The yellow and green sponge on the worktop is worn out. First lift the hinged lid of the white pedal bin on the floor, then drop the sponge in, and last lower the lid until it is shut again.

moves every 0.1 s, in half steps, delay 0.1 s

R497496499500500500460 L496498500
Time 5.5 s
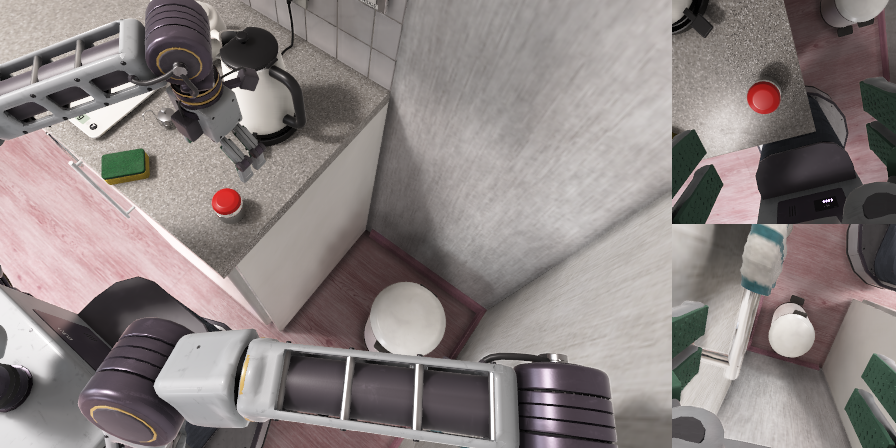C565 R549650251499600500420500560112e452620257 L456647348500600500580500440112e363622327

R502498506499498498460 L488498507
R511500517496492495460 L475500518500498500500e481502527
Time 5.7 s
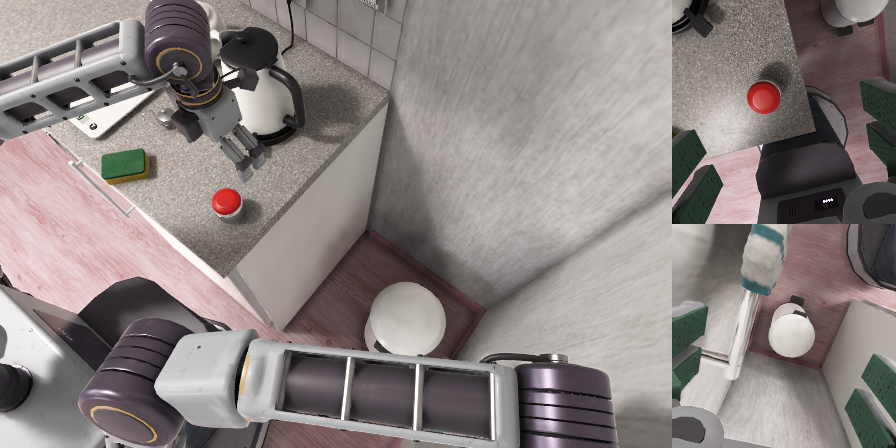C565 R549650251499600500420500560112e452620257 L456647348500600500580500440112e363622327

R523504532490486491500 L456502535e461504548
R537506544486480486460 L439506548500496500500e445506558
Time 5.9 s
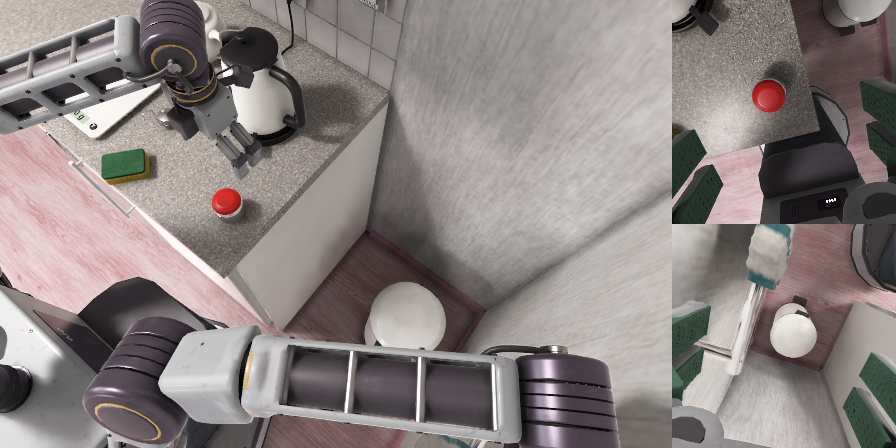C565 R551650253501600498418502557104e453620257 L453647351500600500581500441112e361622329

R545512553483474483460 L430506556500494500500e438510561
R550514556482472481474 L426506557500492500500e438512557
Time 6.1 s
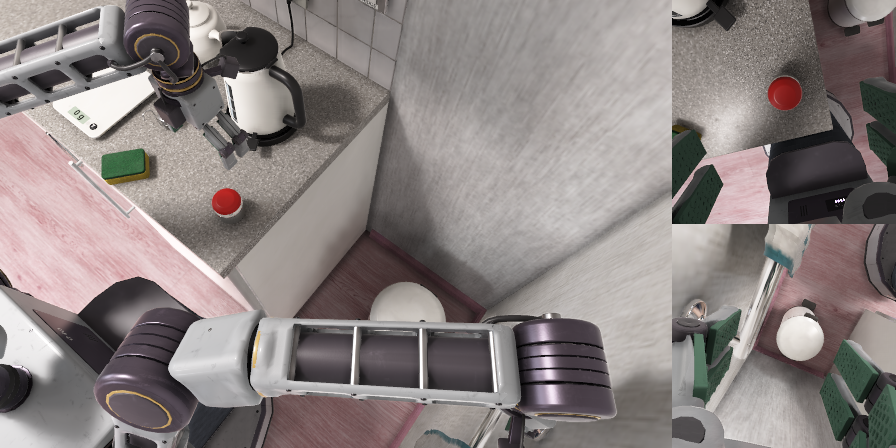C565 R556652258507600493414509550065e454622260 L447648356500600500581500442112e355622335

R552520555479472480500 L426504557500492500500e440510543
R554522554477472481500 L426506557500492500500e442506532
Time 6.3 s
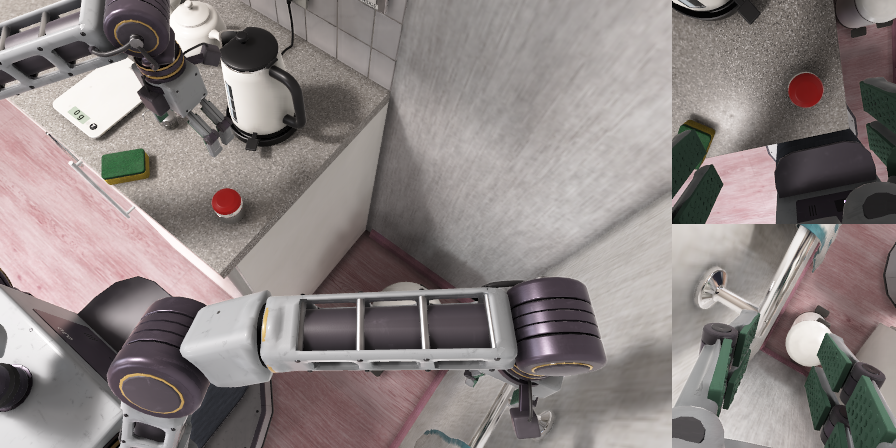C565 R561654264514598487410518540051e456624263 L439649362501600500583500444112e347623341

R552522555476472484500 L426506557500494500500e444506526
R551524553476474484500 L426506557500492500500e446518537
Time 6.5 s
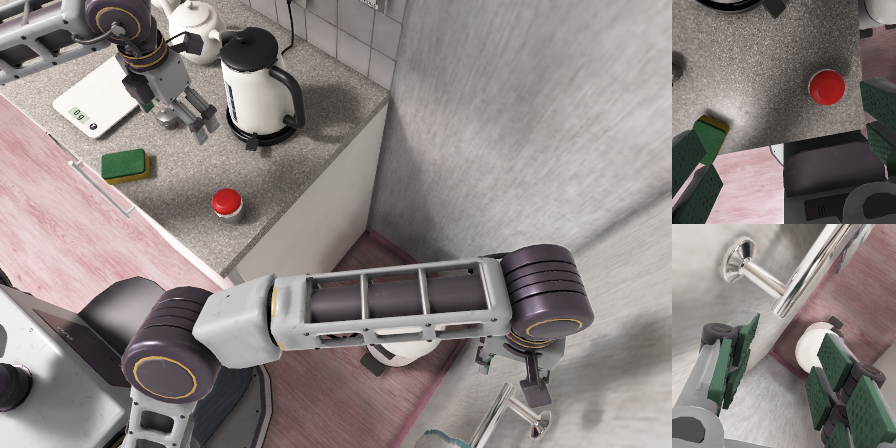C565 R567657270521596480408526529051e457627267 L432650368501600500585499447112e340623344

R550526551476474484500 L427506559500492500500e450524543
R548528552476474484500 L427506559501492502500
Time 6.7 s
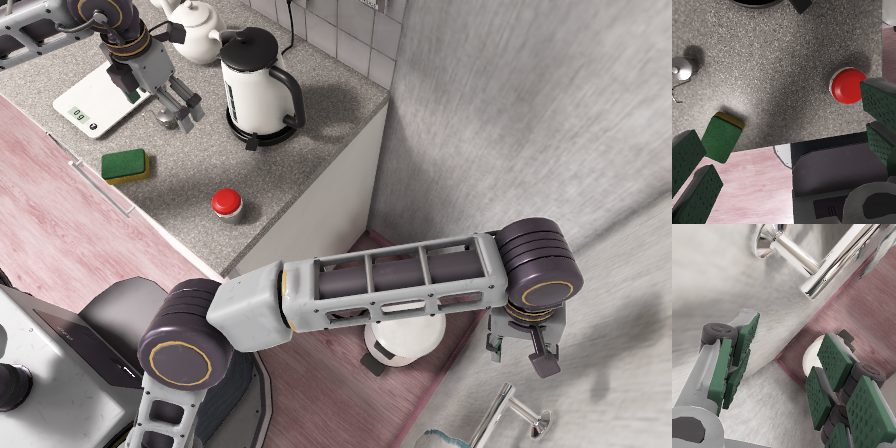C565 R572660275528592475407533518051e459630271 L425651374501600500586499449112e334625347

R548530552474474484500 L426506557501492502500
R547532548474474484500 L428506556500490500500
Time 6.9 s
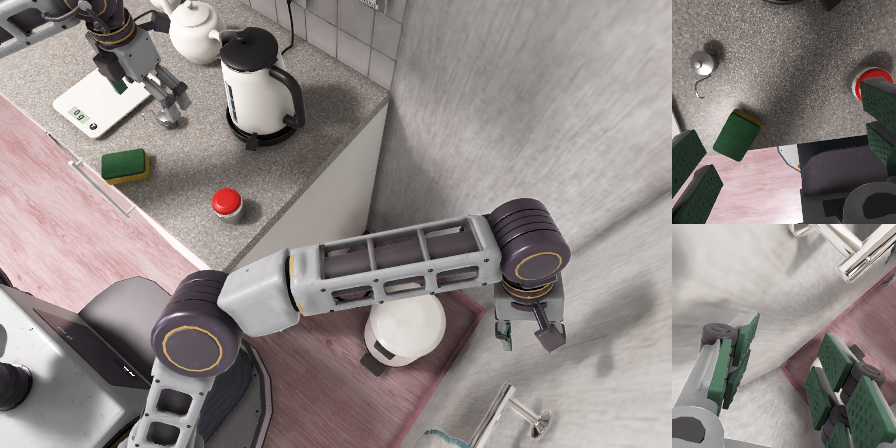C565 R578663281536588470408539505051e461634275 L417652381501600500587500451112e328627351

R546532546473474485500 L428506556500490500500
R546532546473474485500e515542533 L428504556500492500500
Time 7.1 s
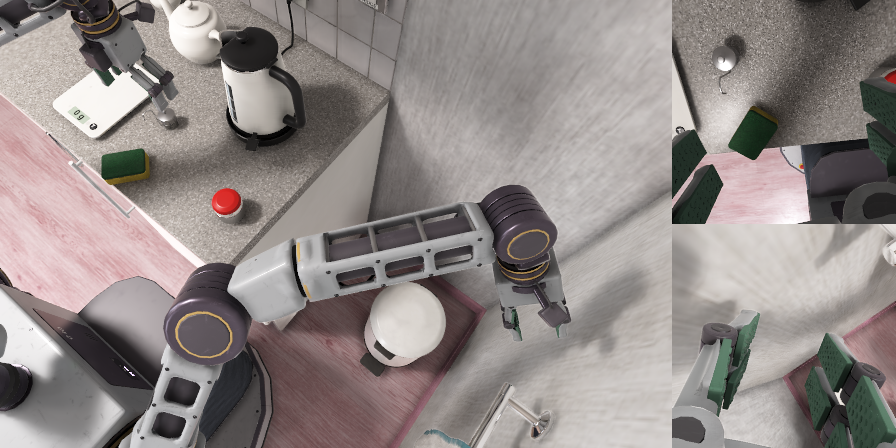C565 R583667286543583465410544493051e462638279 L410653387501600500589499455112e322629354

R545536544473476485500e514544531 L428506556501492502500e463530525
R543536543473476485500e514546531 L428506556501490502500e465530525
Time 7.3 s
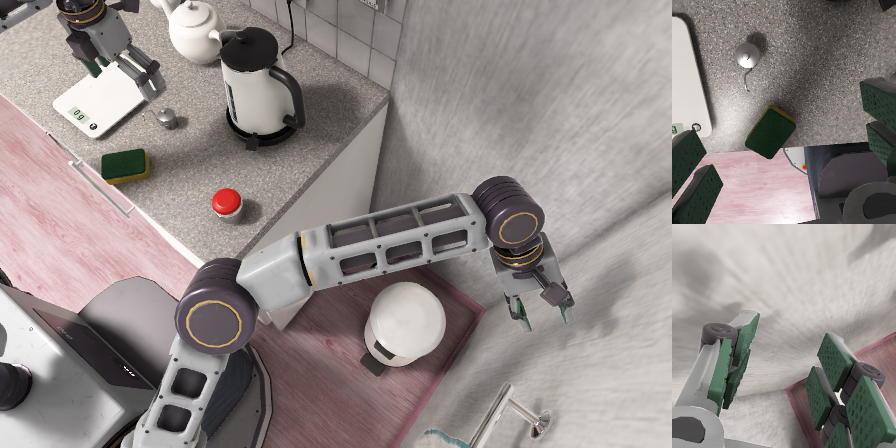C565 R588671291550577461414547480051e463642282 L402654393501600500590499457112e317632356

R540538542471476486500 L428508556501490502500e466526518
R540538542471476486500 L428506558500492500500e468520511
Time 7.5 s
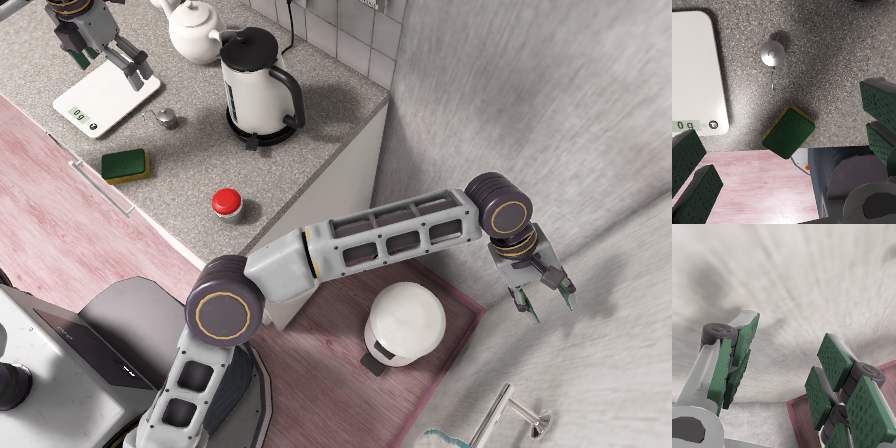C565 R592675296557571458418548469051e465647285 L395655399501600500592499461112e312635358

R540540540471476488500 L428506556500492500500e472520511
R540540540471476488500 L430504556501492502500e474520510
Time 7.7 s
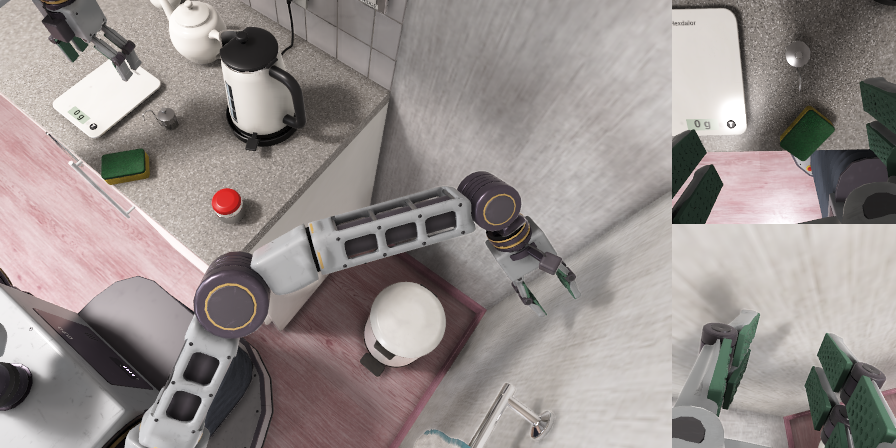C565 R597679301564563456424548457051e465651289 L388656405501600500593499463112e308637359

R537542539471476486500 L430504556501492502500e477522513
R534544538471478486500 L430506556501494502500e480532521
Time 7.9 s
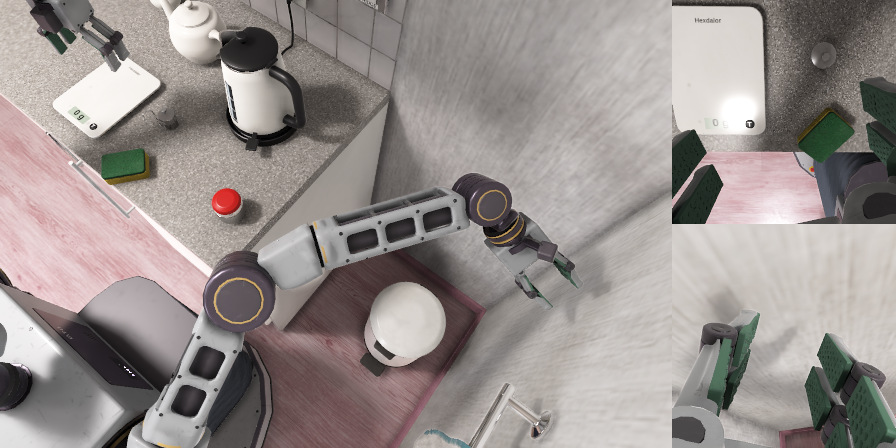C565 R601684305570556456430546445051e467657291 L380656412501600500594499466112e304639360

R532546537471478488500 L430508556500494500500
R532546537471476488500 L433506554502494499500
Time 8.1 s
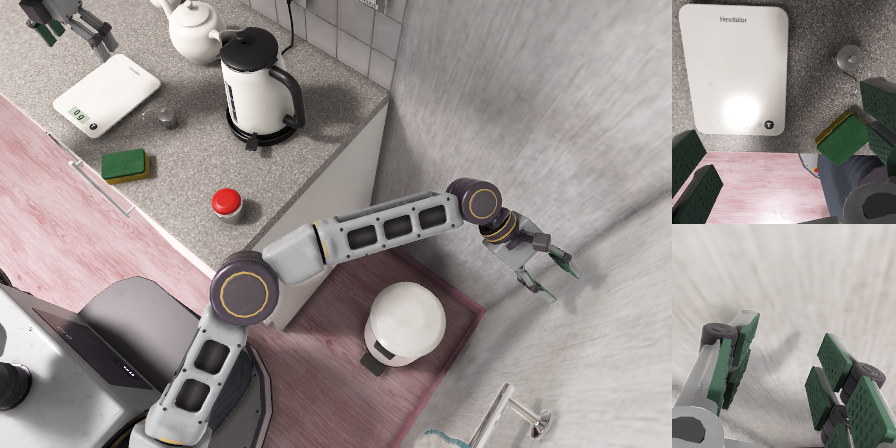C565 R604689309576548456436542436051e467662294 L373658418500600499595499468112e301642362

R530548538471476488500 L444504544
R527550535471476488500 L458502530501496502500
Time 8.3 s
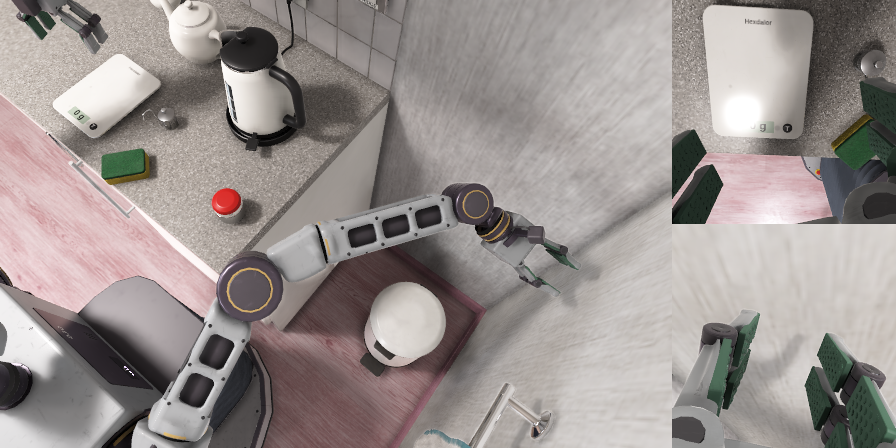C565 R608694313582540458444538426051e468668296 L366659424501600500595499470112e299645363

R525554535472476489500 L476500516
R524556534470476490500
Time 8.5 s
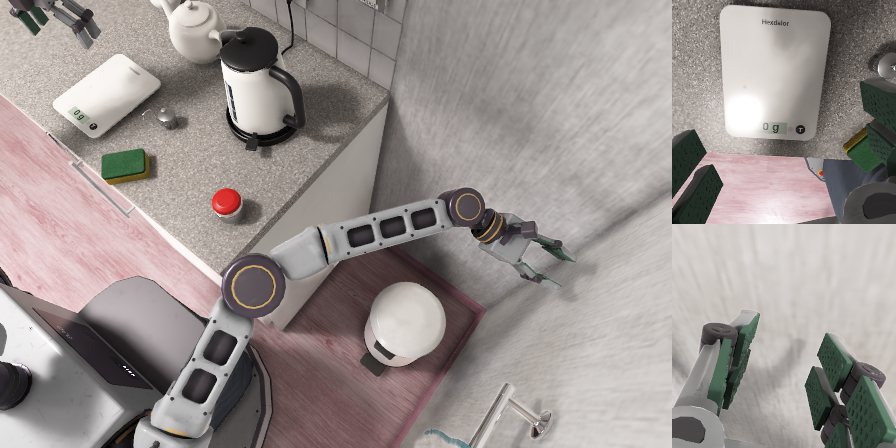C565 R610699318587532462452532418051e468674298 L362659427501600499596499471112e297647364

R521560532470476490500 L499496498
R519562531470474490500
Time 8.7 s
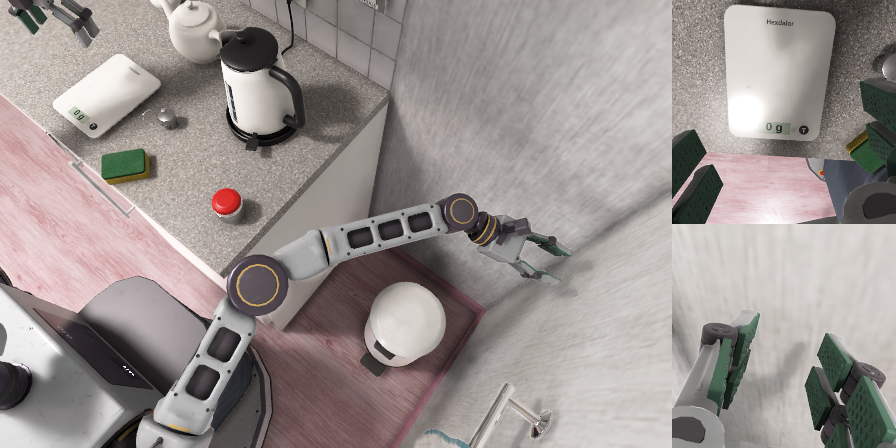C565 R613706321591526466460524411051e468681300 L361659427501600499596499471112e297647364

R516564530472474489500
R514568529473474491500e505566502 L500496496
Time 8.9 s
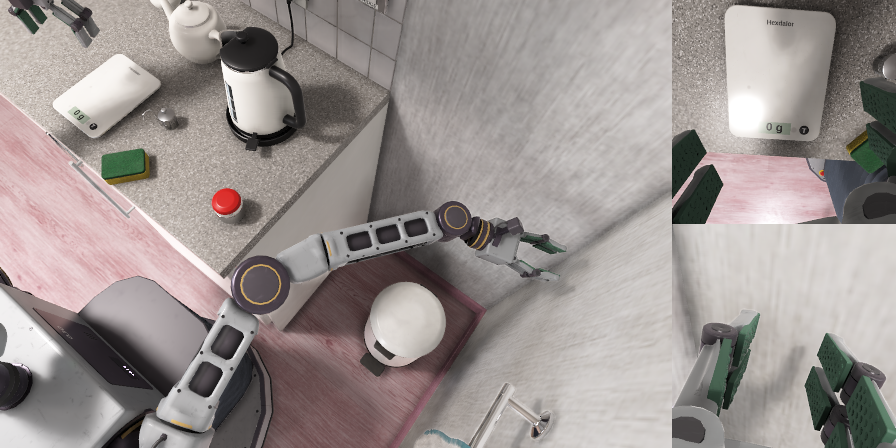C565 R615713325594519472469515406051e468687301 L361659427500600500596499471112e297647364

R512574525471474492500
R511574522472474494500
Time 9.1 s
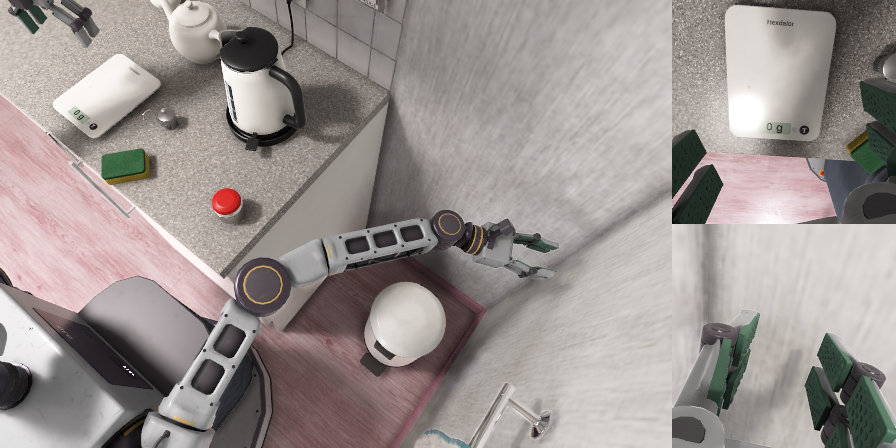C565 R616720328597514480479507403051e468694302 L361659427500600500596500471112e297647364

R507580517472474494500
R503582514472474494500
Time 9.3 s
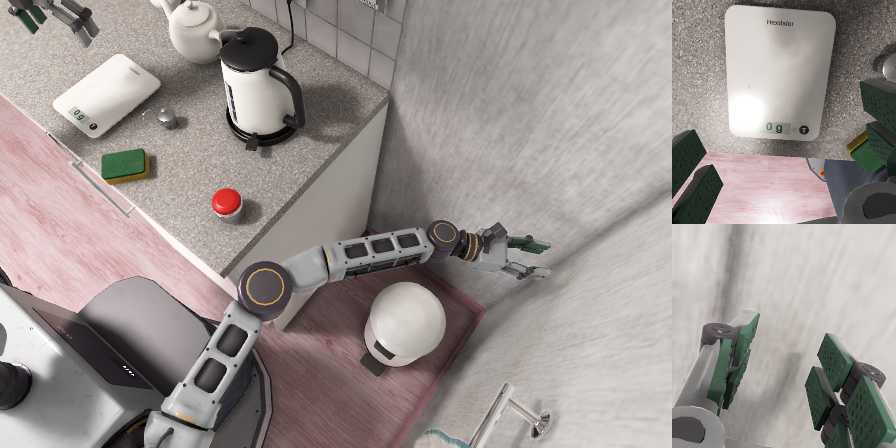C565 R617728331599510487488497401051e468702302 L362659427500600500596500471112e297647364

R501588508471474497500
R499590503471474498500
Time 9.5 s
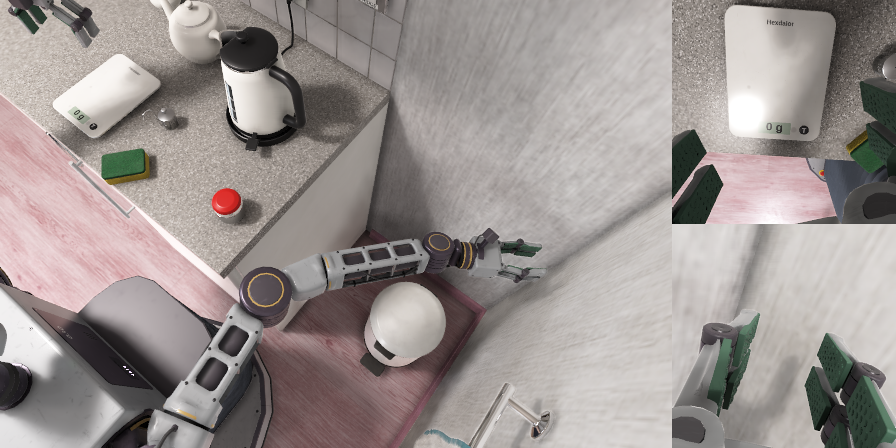C565 R618737332600507496497486401051e467711301 L361659427500600500596499471112e297647364

R497592493471474498500
R494592485474474500500
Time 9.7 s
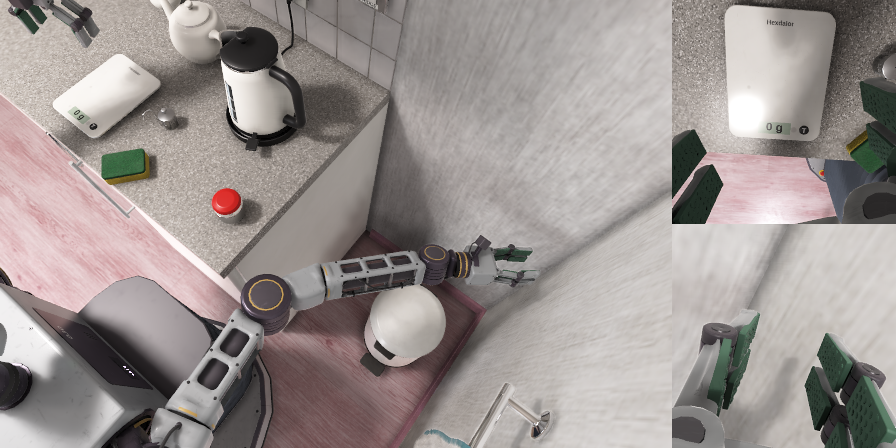C565 R617747332600507504506476403051e466720300 L361659427500600500596499471112e297647364

R491588478475476501500
R489582472477478501500
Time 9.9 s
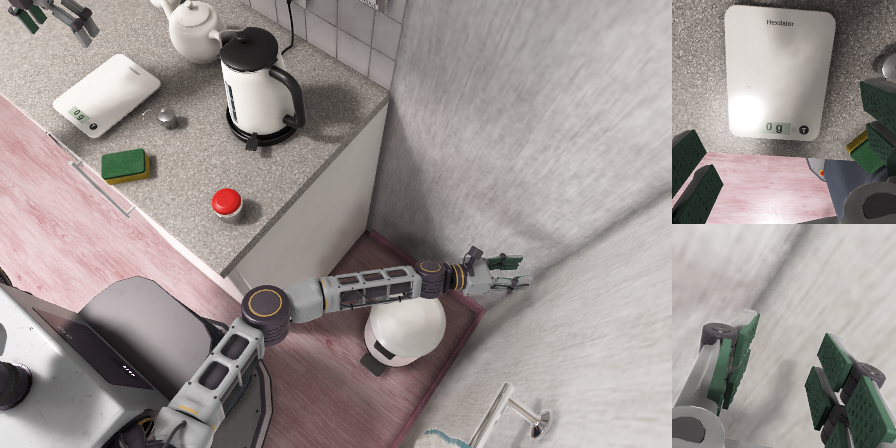C565 R617757331599508512514467407051e465731296 L362659427500600500596499471112e297647364

R486578469477480501500
R483574462477482501500
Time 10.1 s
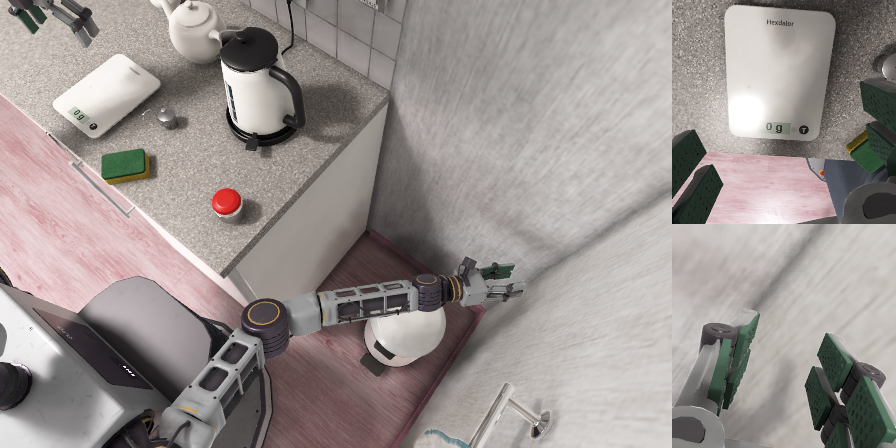C565 R616766328598510519521459411051e464741292 L361659427500600500596499471112e297647364

R478568459477482501500
R472566455477482501500
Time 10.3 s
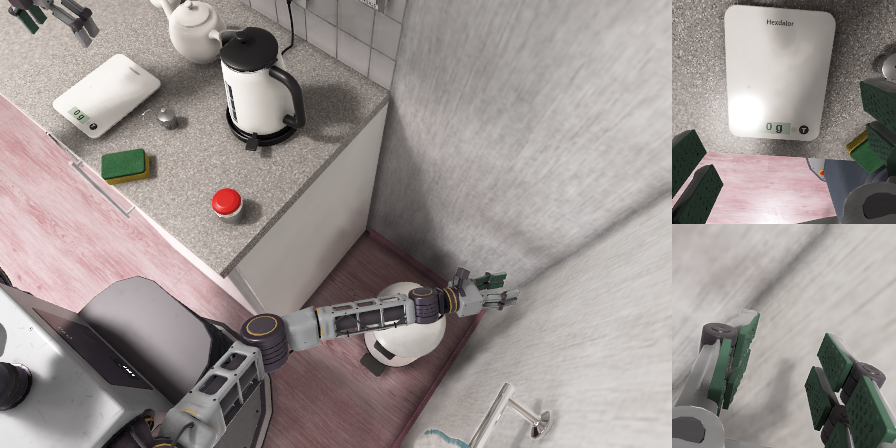C565 R614773324596512524527452417051e462751285 L362659427500600500596499471112e297647364

R463566455476480499500e479584414
R453564456473478498500e472578412
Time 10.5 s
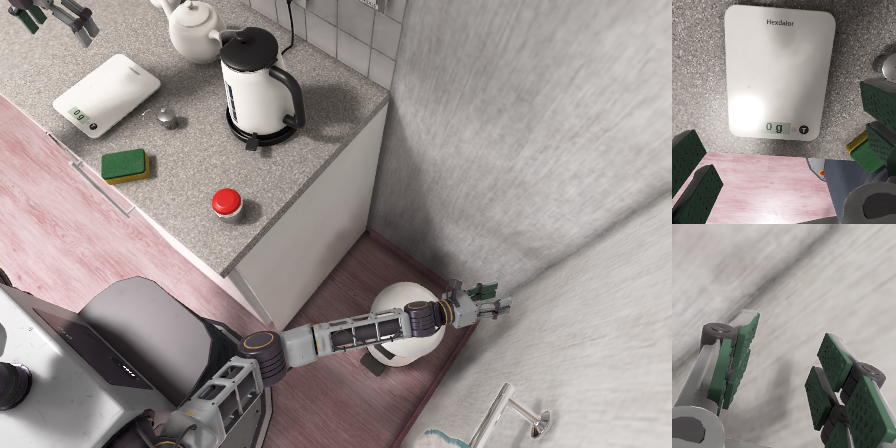C565 R610780319594515529533445423051e460760277 L362659427500600500596500471112e297647364

R441564459473476498500e464572409
R432562464473476496500e460564404
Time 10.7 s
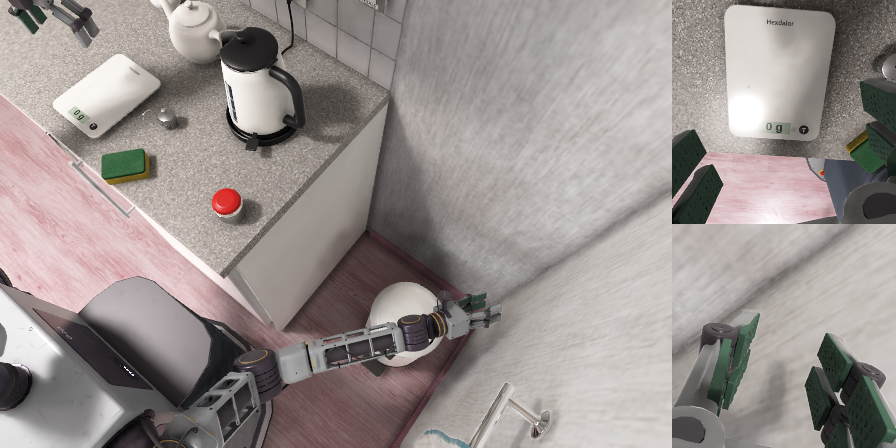C565 R605788315592518535538437432051e457768268 L362659427500600500596500471112e298647364

R423562468471476497500e459556400
R416564473469476497500e456548399
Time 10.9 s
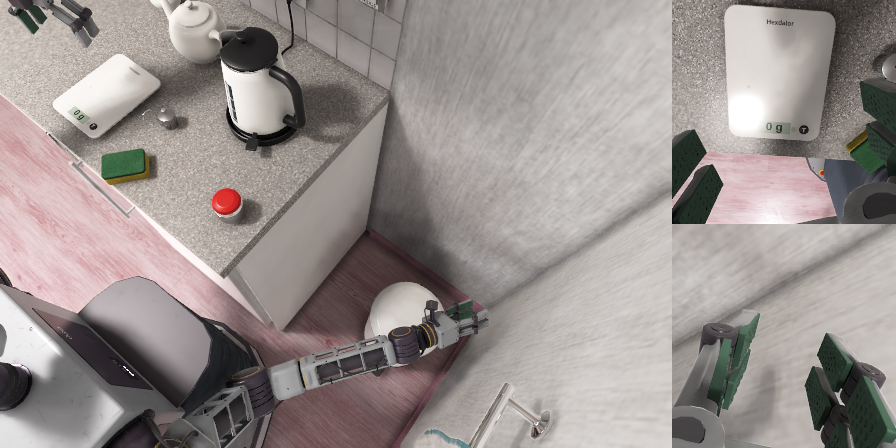C565 R598794311589521541543431442051e452775259 L362659427500600500596500471112e298647364

R412562474468476495500e455540402
R411564475470476495500e456532404
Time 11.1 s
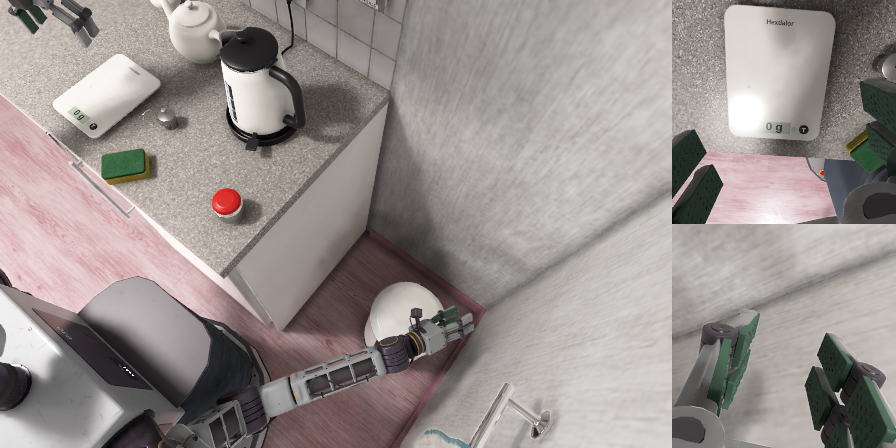C565 R588801309585525545547424454051e447780249 L362659427500600500596500471112e298647364

R410562473471478497500e456524405
R409562471469478497500
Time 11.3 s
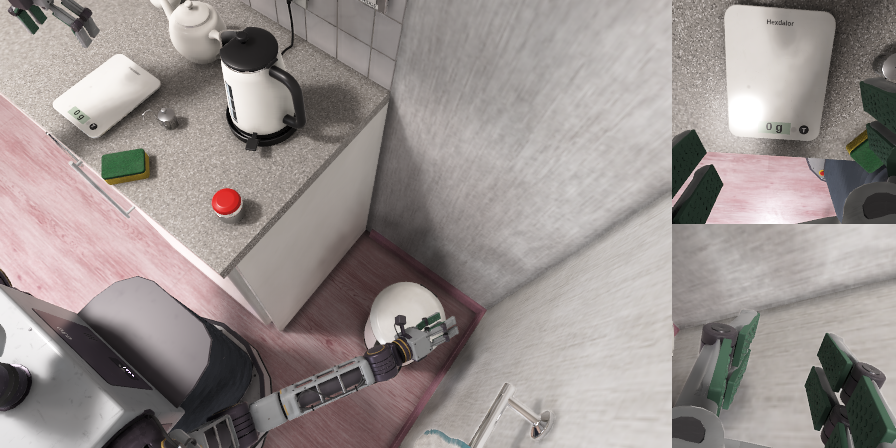C565 R579808306582529550549419467051e442784239 L362659427500600500596500471112e298647364

R408560469468478495500
R408558468468476495500
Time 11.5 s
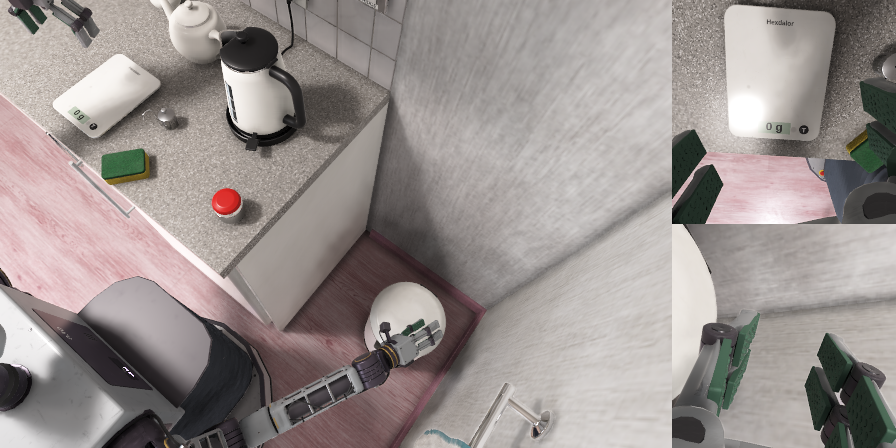C565 R569815303578535552551416480051e437786229 L362659427500600500596500471112e298647364

R409556465468476495500
R409554461468478495500
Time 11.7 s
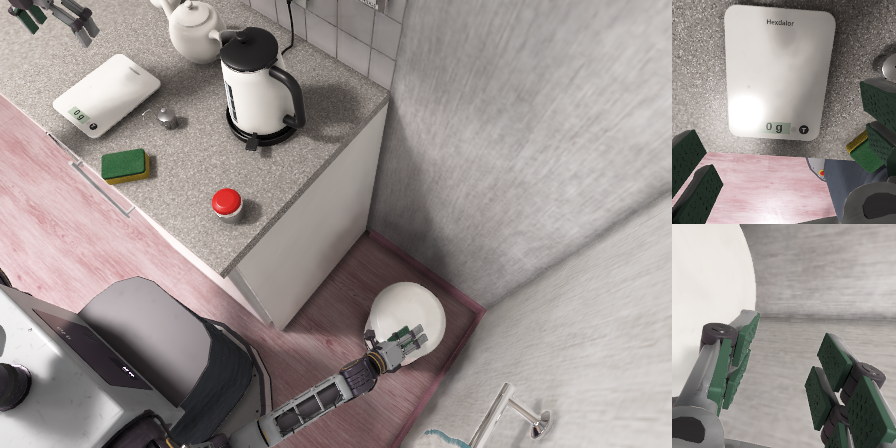C565 R559821300574540554551414495051e432786220 L362659427500600500596500471112e298647364

R410552458471478497500
R410550456471476497500
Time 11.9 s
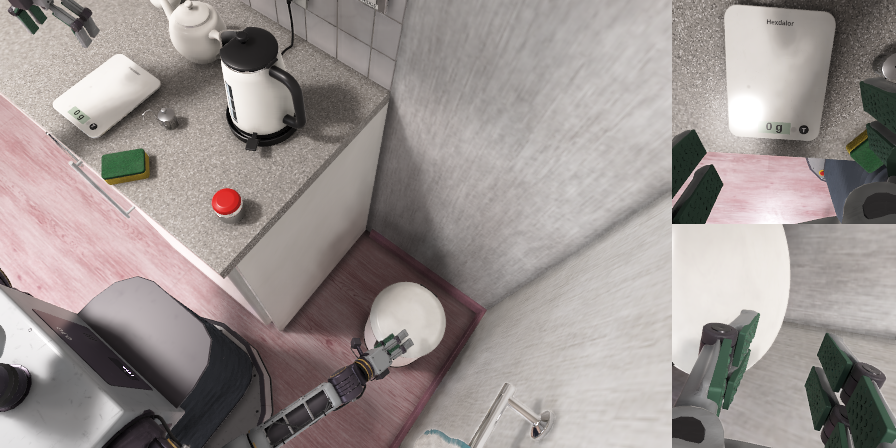C565 R549827296570545555549413508051e427786212 L362659427500600500596500471112e298647364

R417544458471478497500e475480422
R426540458473480496500e478480433
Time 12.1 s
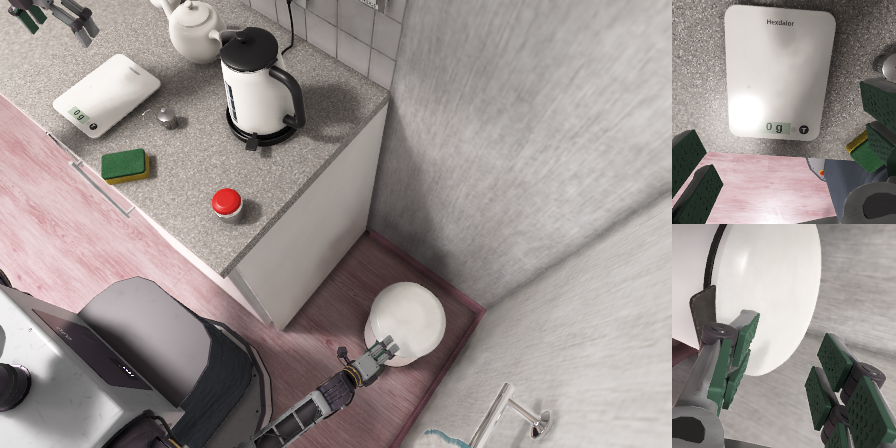C565 R539832292566551556547415522051e423784204 L361659427500600500596500471112e298647364

R444528466480484497500
R460518475487488499500
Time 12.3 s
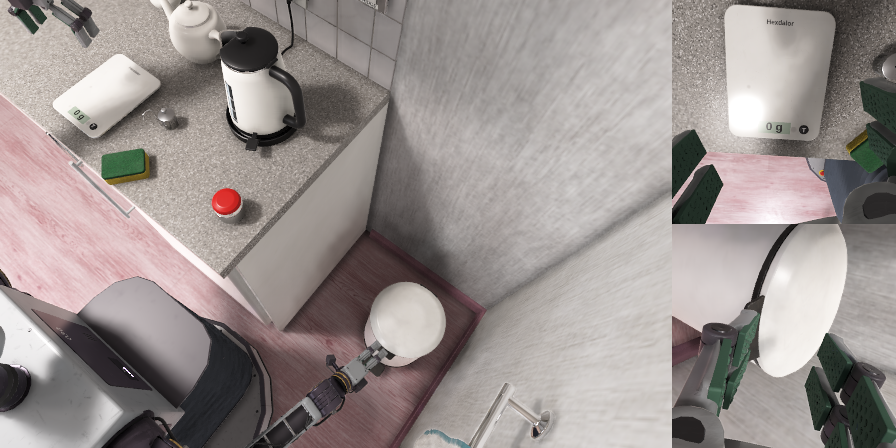C565 R531836288563555555544417533051e420782197 L361659427500600500596500471112e298647364

R480506487493494498500
hold
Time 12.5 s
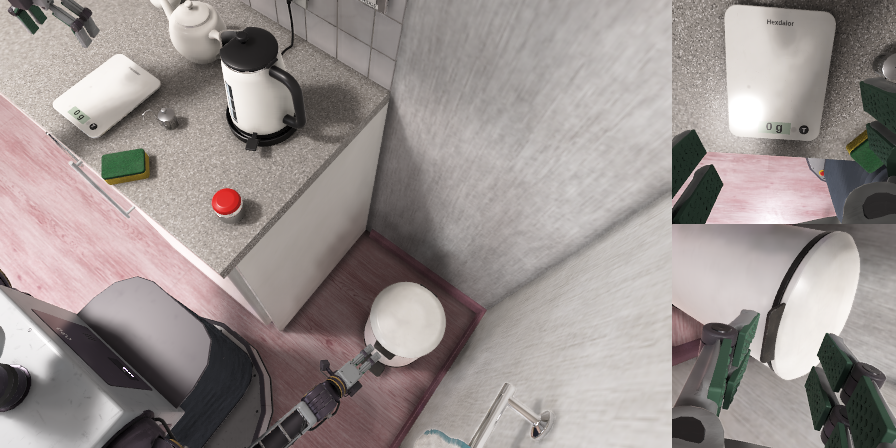C565 R528838286561557555543418538051e418780193 L362659427500600500596500471112e298647364

hold
hold
hold
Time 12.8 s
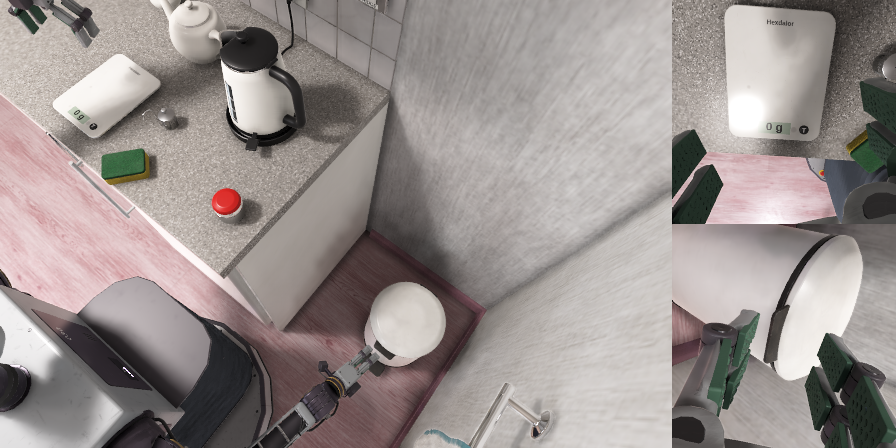C565 R528838286561557555543418539051e418780192 L362659427500600500596500471112e298647364

hold
L500494496
R501496497 L500492494
hold
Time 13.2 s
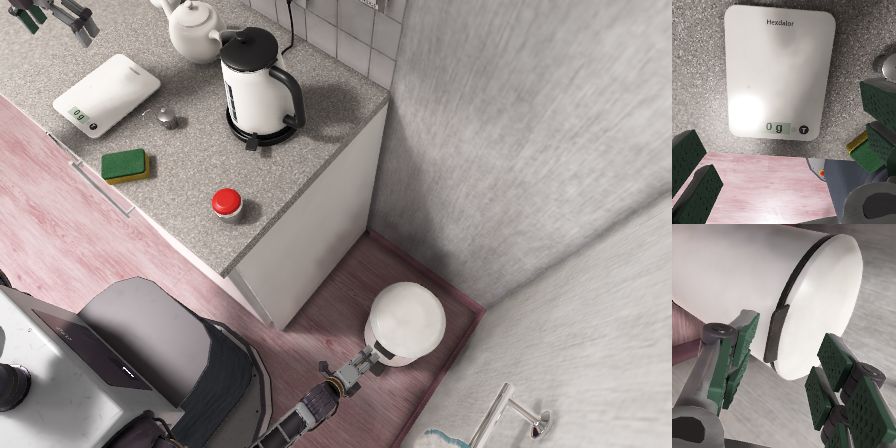C565 R528838286561557555543418538051e418780192 L362659427500600500596500471112e298647364

hold
hold
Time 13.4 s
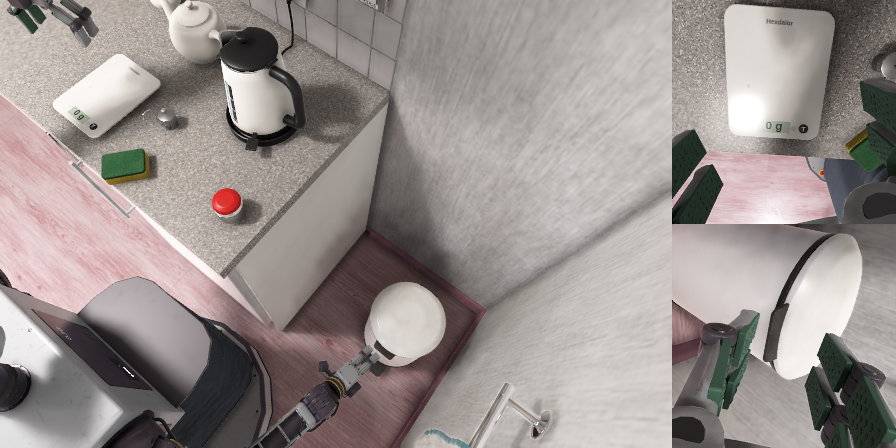C565 R528838285561557555543418538051e418780192 L362659427500600500596500471112e298647364

R511512506
R522526513
